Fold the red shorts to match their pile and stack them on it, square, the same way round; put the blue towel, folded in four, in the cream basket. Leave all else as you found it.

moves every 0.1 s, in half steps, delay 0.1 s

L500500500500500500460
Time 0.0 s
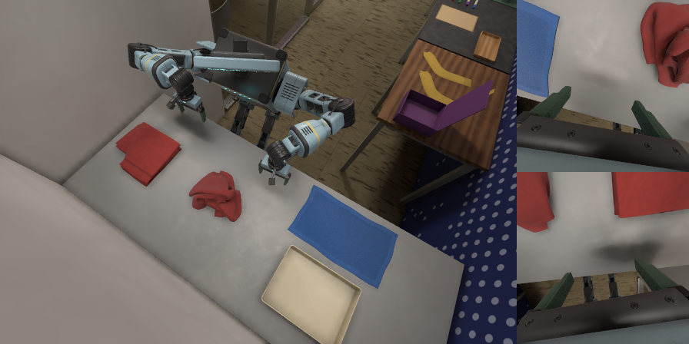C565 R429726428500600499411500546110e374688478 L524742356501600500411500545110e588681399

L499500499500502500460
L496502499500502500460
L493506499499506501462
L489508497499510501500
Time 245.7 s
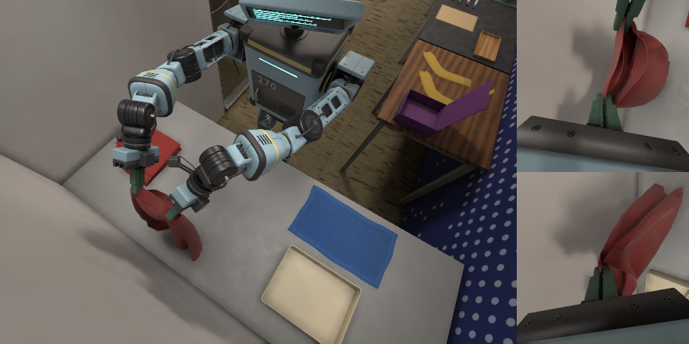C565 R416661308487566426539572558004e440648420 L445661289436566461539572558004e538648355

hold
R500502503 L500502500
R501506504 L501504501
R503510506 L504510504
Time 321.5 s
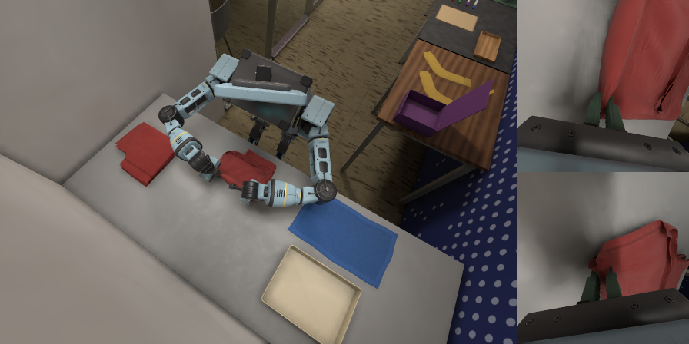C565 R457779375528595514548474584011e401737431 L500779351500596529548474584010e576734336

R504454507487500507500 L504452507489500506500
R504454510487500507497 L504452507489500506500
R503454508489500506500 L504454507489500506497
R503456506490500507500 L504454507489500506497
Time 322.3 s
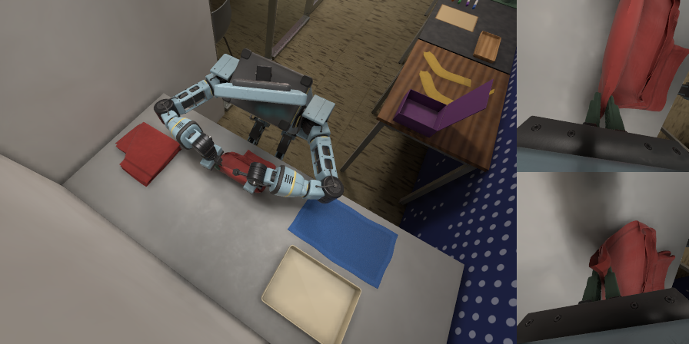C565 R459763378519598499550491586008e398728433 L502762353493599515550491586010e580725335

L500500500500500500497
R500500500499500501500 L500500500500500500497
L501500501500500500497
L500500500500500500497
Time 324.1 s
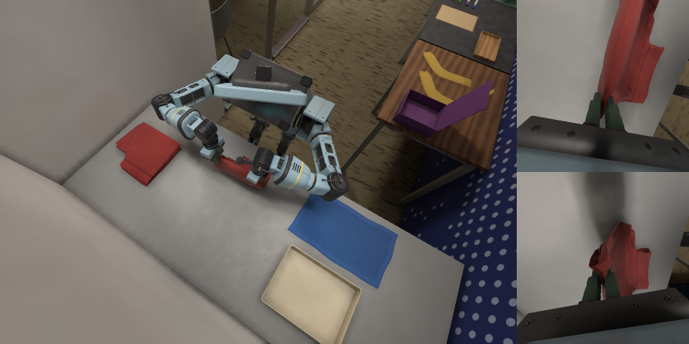C565 R460747379511599488549505587008e399718433 L503747355484599503549505587010e582717336

R497442497487500510500 L499442499487500510497
R496444496487498510500 L499444496487500510497e506468506
R494444492487498510500e507450507 L496444493487498510497e503468506
R493444487487498510500e506442514 L494442489487498510497e503468506
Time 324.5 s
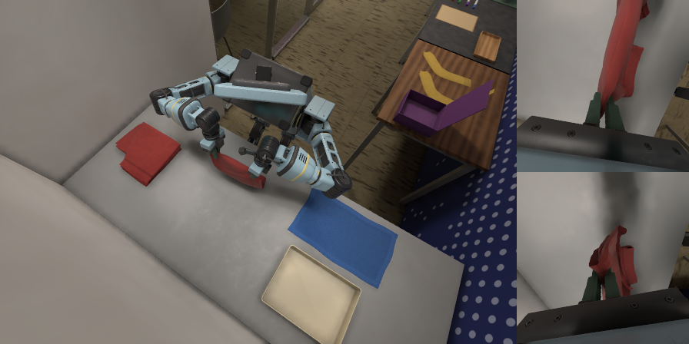C565 R459734379504598479548517586008e400709433 L502735354477597494548517586009e583710337

R488444480486496509500e507450513 L491444486489498511497
R486446475486496509500 L488446480489498511497
R481448468487496510500 L486448475489496509497
R480448463487496510500 L484446470489496509497
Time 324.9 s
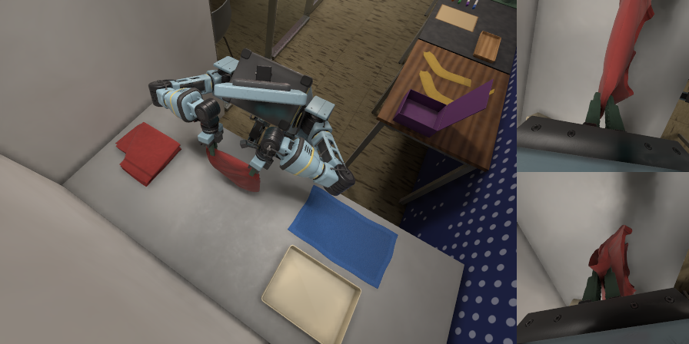C565 R457722375499595470545528585008e402699435 L500723351469594485545528585009e583705338

R478452462487498507500 L483450472489498511497
R478456465487498507500 L484456473490498510497
R481464468490498507500 L487464476492498509497
R486472475492498506500 L488472480493498507497
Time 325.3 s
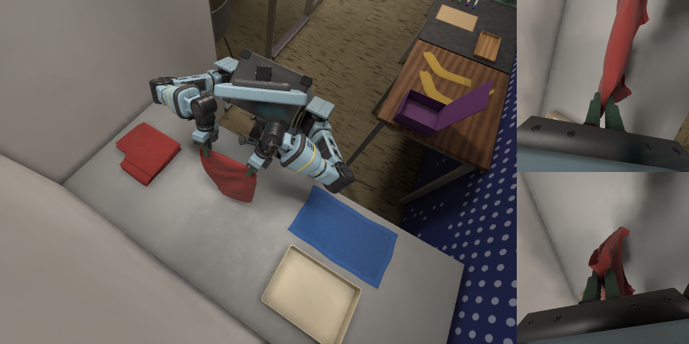C565 R453712367494592462541537583008e404694435 L497712345463590477541538583009e581701339

R491482483 L491482486496498504497
R494490489497500503500 L496488490497500503497
L499494496499500501497
R499498499 L500498500500500500497
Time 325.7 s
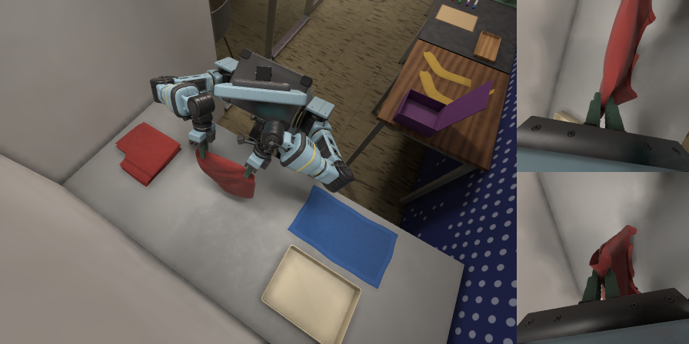C565 R451708363492591458539541582008e406692434 L495708342461588474539542582009e580699339

hold
L500500500500500500497
hold
hold
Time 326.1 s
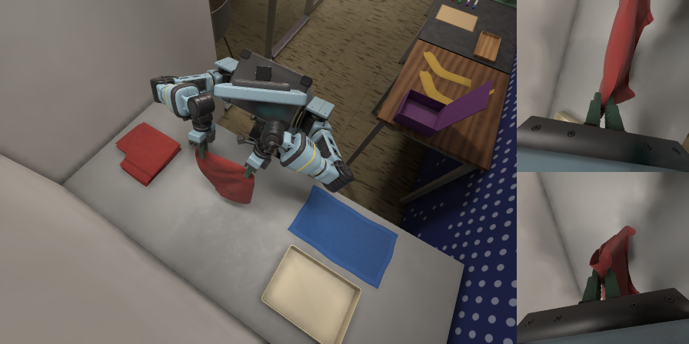C565 R450708363491590458539542582008e406692434 L495708342461588474539542582009e580699339

hold
hold
hold
hold
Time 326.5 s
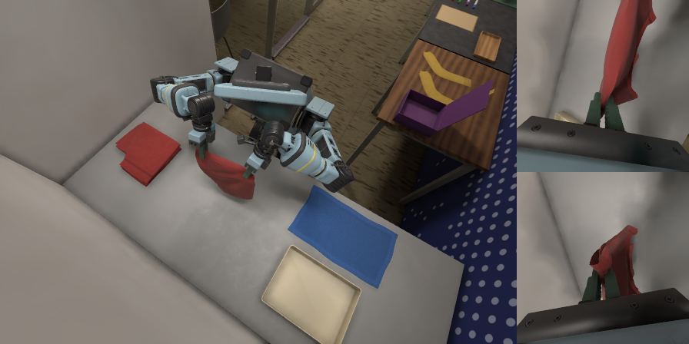C565 R450708363491590458539542582008e406692434 L495708342461588474539542582009e580699339

hold
hold
hold
hold
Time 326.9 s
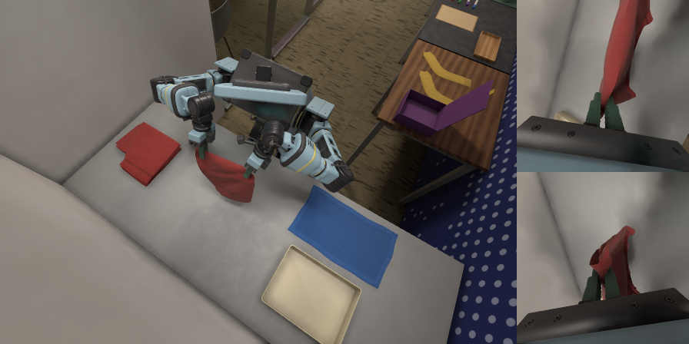C565 R450708363491590458539542582008e406692434 L495708342461588474539542582009e580699339

hold
hold
hold
hold
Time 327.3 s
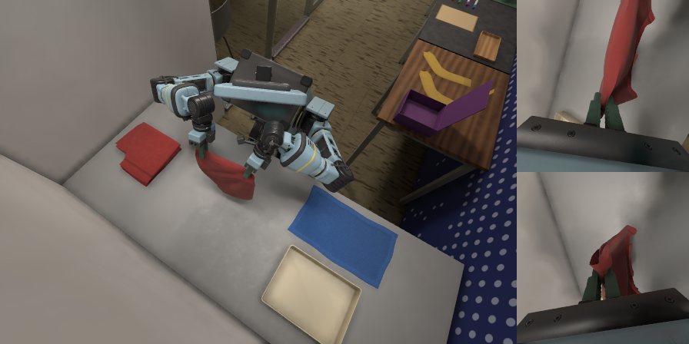C565 R450708363492590458539542582008e406692434 L495708342461588474539542582009e580699339

hold
hold
B500500497
B502500487
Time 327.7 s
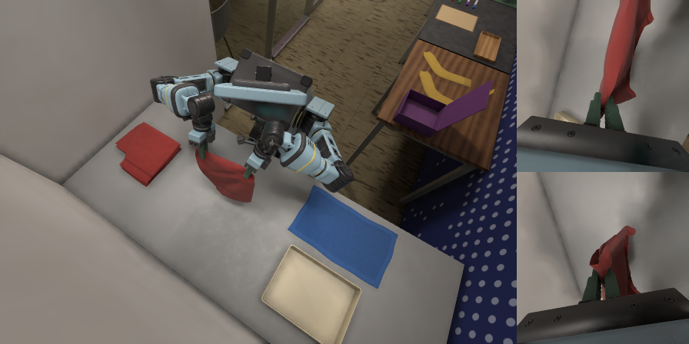C565 R450708363492590458539542582008e406692434 L495708342461588474539542582009e580699339

B505501473
B507501458
L499500499 B509501445
B511501435
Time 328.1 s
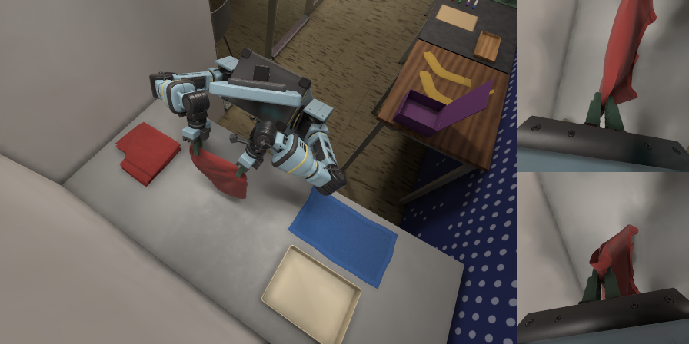C565 R442708367488590459545542579008e403692441 L485708343459588477545542579009e570699334

B512501429
B512500427
B512500429
B512501434
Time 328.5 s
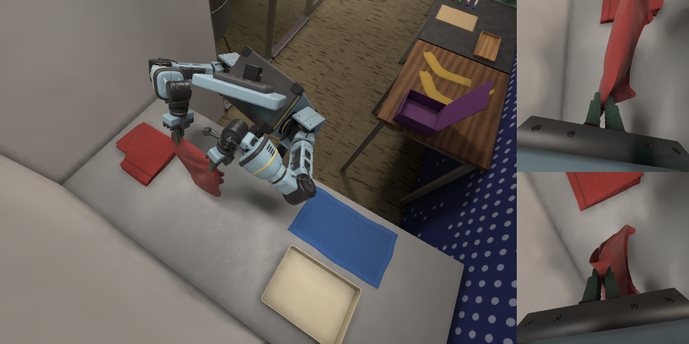C565 R421708383480590462560542568008e398692464 L458708350455588486560542568009e539699325

B510501442
B508501453
B505500467
B503500482
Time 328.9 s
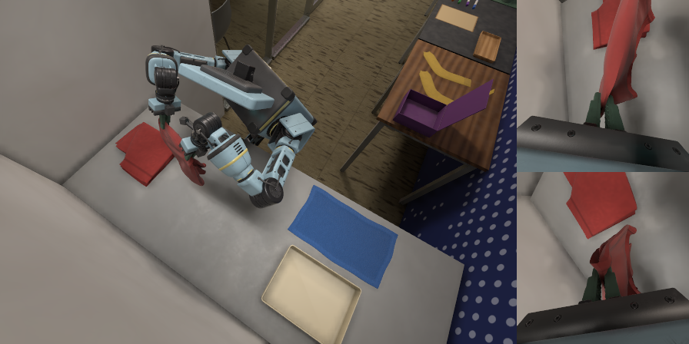C565 R405708400474590466571542557008e396692483 L436708361453588494571542557009e511699322

hold
hold
hold
hold
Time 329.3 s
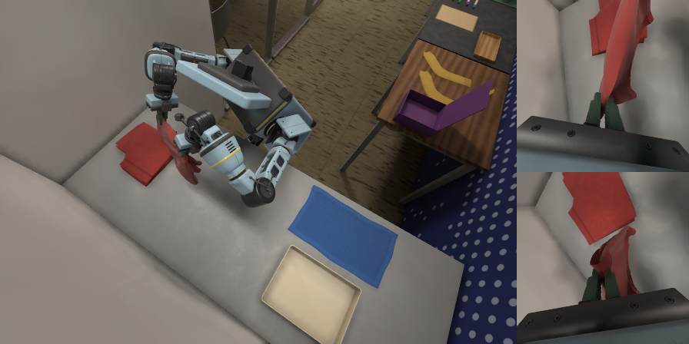C565 R403708403473590467573542555008e397692487 L432708363453588495573542554009e506699322

hold
hold
hold
hold
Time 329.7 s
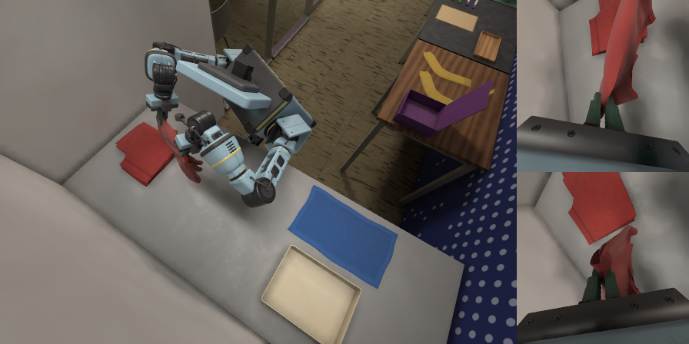C565 R403708403473590467573542555008e397692487 L432708363453588495573542554009e506699322

hold
hold
hold
hold
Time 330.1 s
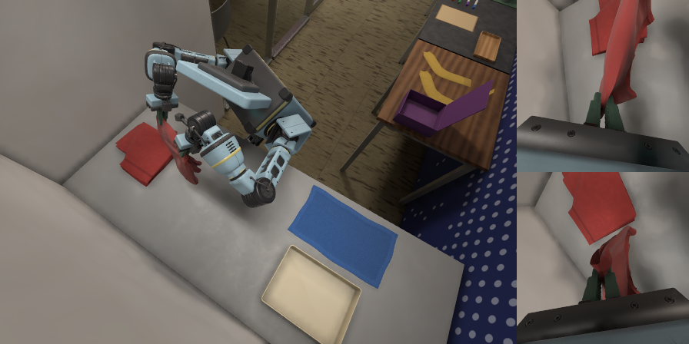C565 R403708403473590467573542555008e397692487 L432708363453588495573542554009e506699322

hold
hold
hold
hold
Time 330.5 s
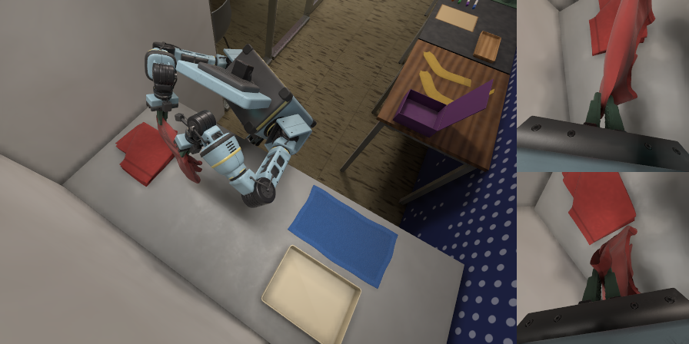C565 R403708403473590467573542555008e397692487 L432708363453588495573542554009e506699322

hold
hold
hold
hold
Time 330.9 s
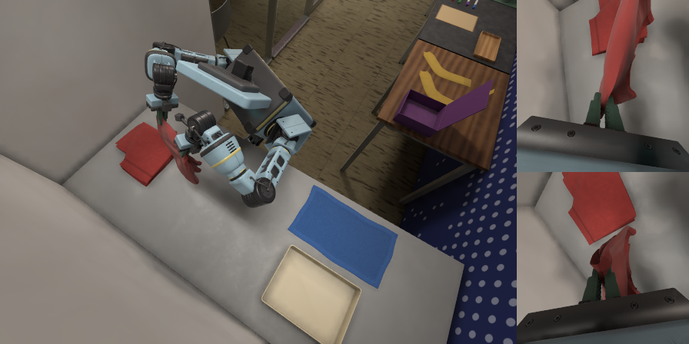C565 R403708403473590467573542555008e397692487 L432708363453588495573542554009e506699322

hold
hold
hold
hold
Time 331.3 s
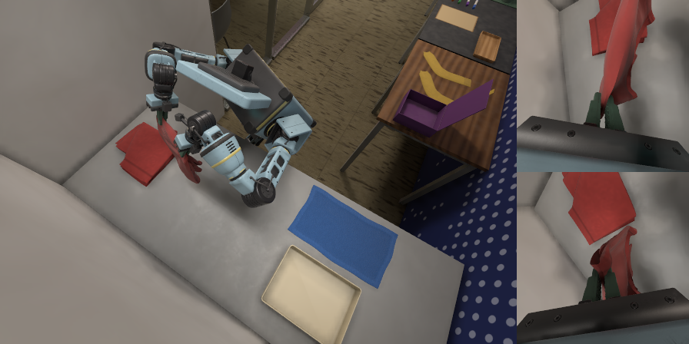C565 R403708403473590467573542555008e397692487 L432708363453588495573542554009e506699322

hold
hold
R496500501 L496500501
R492500503499500501500 L492500503499500501500
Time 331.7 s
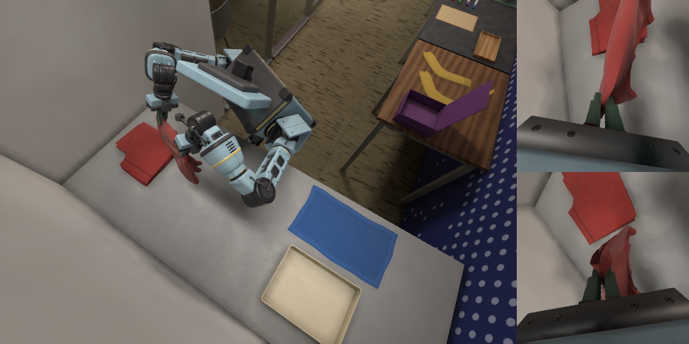C565 R403708403473590467573542555008e397692487 L432708363453588495573542554009e506699322

R484500502 L487500504499498501500
R480498503497498503500 L485498507499498501500
R473498505497498503500 L479498507499498504500
R468498505496496504500 L472498509497498506500
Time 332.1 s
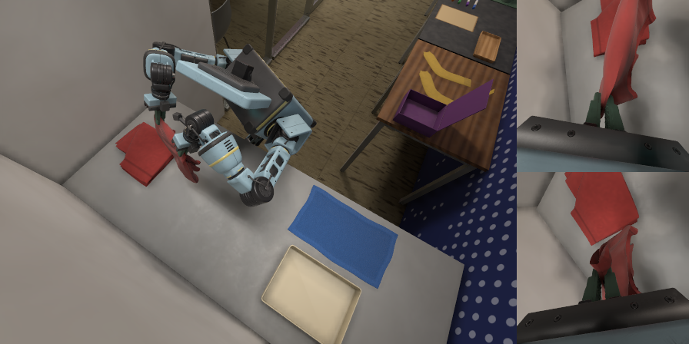C565 R400708403472590466572543555008e396693488 L430708364452588494572543555009e504699323

R459500505494496506500 L465498510497496506500
R452500506496496507500 L459498510496494507500
R445498505496496507500 L453498513496494507500
R438498504493496507500 L449498512494496509497
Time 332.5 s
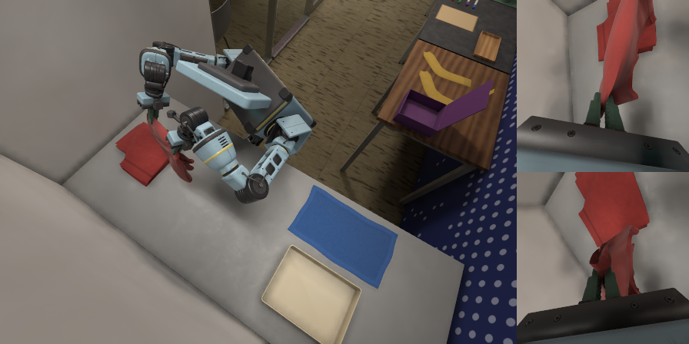C565 R391708404470588462568547556008e395695492 L422708366449585490568547556009e499698326

R436498502493494507500 L448498511494496509500
R436498502492494509500 L446498509494494509500
R439496499493494510500 L448496508494494509500
R439498499494494509500 L448498508494494509497
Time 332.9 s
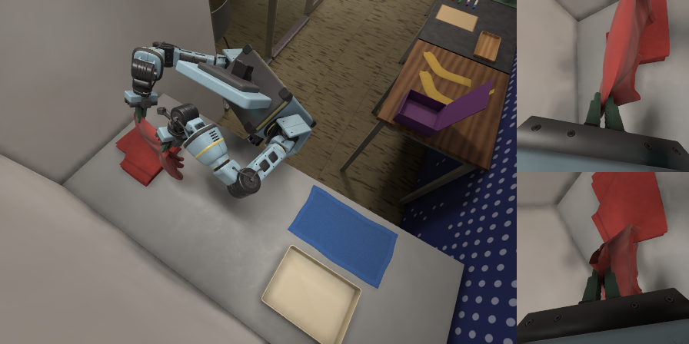C565 R378707405467584457563553557008e393699495 L411708368444582485563553556008e492697330

R439498497494494509500 L449498506496494510500
R439498497492494509500 L449498506496494510500
R441498495492494509500 L451496505494494509500e476494524
R441498495494496509500 L449496503494494509500e479492524
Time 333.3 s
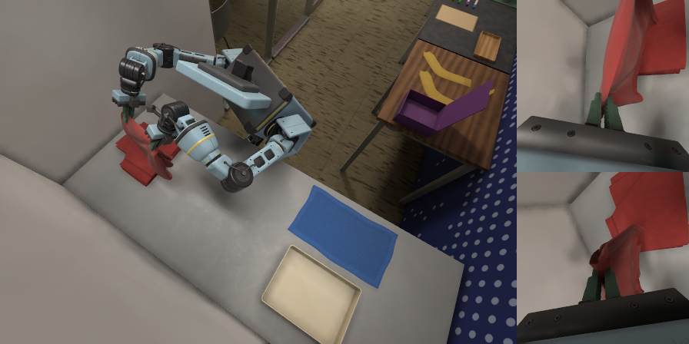C565 R365707404465580452557559557008e392701497 L400707370440578480557559557007e486697336

R442498494494494509500 L451496502493494510500e479494524
R443500489493494510500 L452498501493494510500e479498524
R443498489490494510500 L452498501493494510500
R443498489490494510500 L452498501493494510500
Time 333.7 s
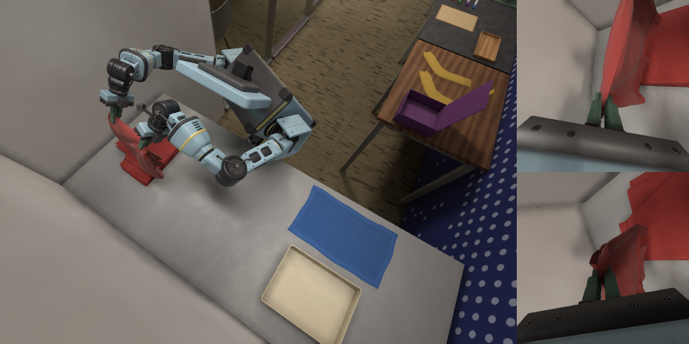C565 R352707403463576447551565557008e392703496 L389707370437573474551565557007e480695342

R442500488489494509500 L453500496490494510500
R443504484489494509500 L452502495490494510500
R445506482487494510500 L452506492489494509500
R443508481487494510500 L453508491487492510500
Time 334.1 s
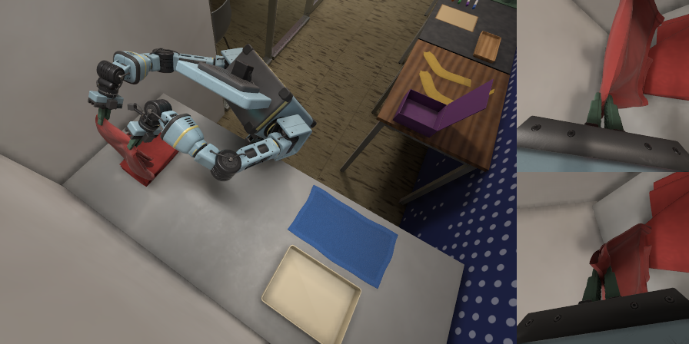C565 R340707400461570440544571554008e391706493 L378707369434567466544571554007e475696348

R445510479487492510500 L452510489487492510500
R446512478487494510500 L453512488489494511500
R449510478489494509500 L457512486490494510500
R456512479490494507500 L462512488490494507500
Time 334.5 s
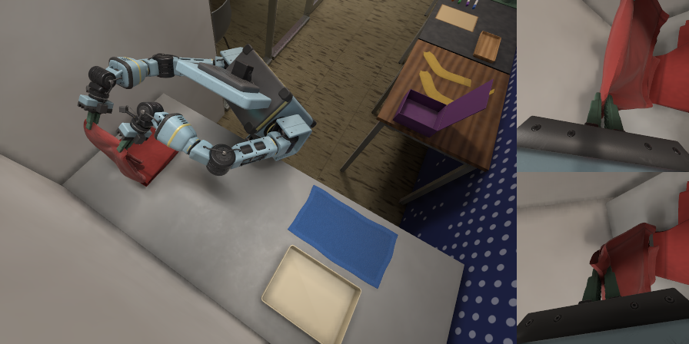C565 R328710396460562432537578550008e391710488 L368710367432559458537578550007e470698354

R463510481490496507500 L469508489492494506500
R467508485493498507500 L473508490493496507500
R476504488494498506500 L479506493494498506500
R480502489494498506500 L484504493496498504500e494498511
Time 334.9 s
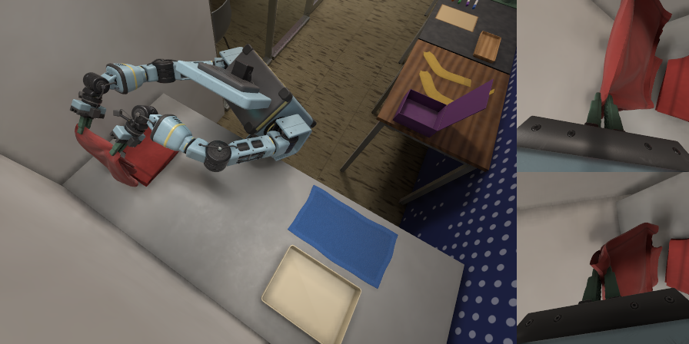C565 R320712392460556427531583547008e392711481 L361712364431554452531583547007e466700359

R484504493496498504500 L490502496496498504500
R490504496 L493500499
R496500499499500501500 L496502499
hold
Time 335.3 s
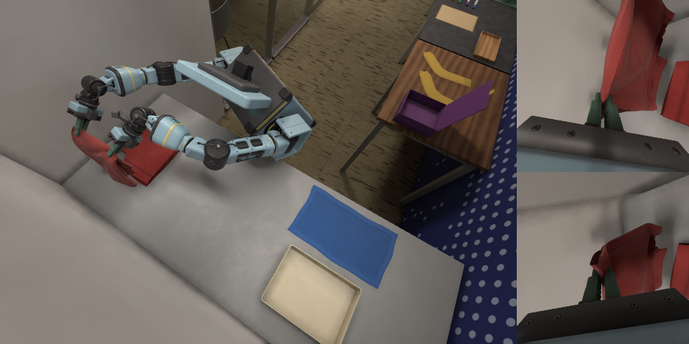C565 R316714390460553426529584545008e394711477 L358713363430551449529584545007e465700361

R500498500
hold
hold
hold
